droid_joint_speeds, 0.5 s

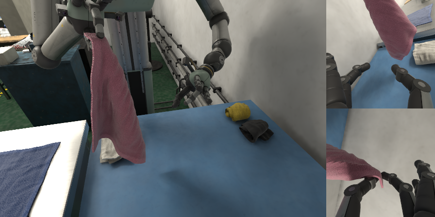R joints 10 21 -46 141 40 -59 -21, 539 -55 1289, 93 30 -21, 12 30 95, 0, tips 0 -10 146, 23 78 145, 0 7 148, -23 78 145. L joints -16 42 -13 114 -24 4 80, 488 140 1059, 65 -72 -24, -67 -39 -62, 45, tips 0 33 145, 23 -99 133, 0 -30 147, -23 -98 133. Torso joints 936. Base. Camera 904 4 1378, -77 14 -62, 19 98 -2

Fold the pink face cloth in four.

[0.00, 0.00, 0.00, 0.00, 0.00, 0.00, 0.00, 1.00, 0.000, 0.000, 0.000, 0.000, 0.000, 0.000, 0.000, 0.000, 0.000, 0.000, 0.000, 0.000, 0.00, 0.00, 0.00, 0.00, 0.00, 0.00, 0.00, 0.64, 0.000, 0.000, 0.000, 0.000, 0.000, 0.000, 0.000, 0.000, 0.000, 0.000, 0.000, 0.000, 0.000, 0.000, 0.000, 0.000]
